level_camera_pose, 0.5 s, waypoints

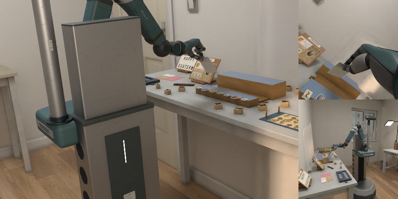R 213 302 1640, 56 74 37, 62 -67 41, 0, tips 15 39 125, 17 50 125, 7 45 64. Base. Camera 1283, -2 28 96, 100 8 0
R553576660556574537562433541000t500500500i500500500m500500500 B500500500

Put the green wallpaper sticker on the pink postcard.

R553576660556574537561433541000t502506498i501496499m500500501 B530500500
